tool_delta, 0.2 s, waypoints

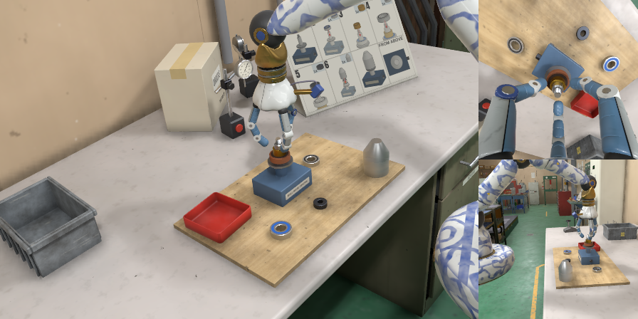R 13 589 1002, -1 100 0, -63 0 -78, 43, tips 0 -29 146, 26 15 146, -25 15 146. Base. Camera 736, -7 53 85, 99 12 0

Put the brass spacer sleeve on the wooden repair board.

R500500516500500500497t500502499i498499500m502499500 B500500500
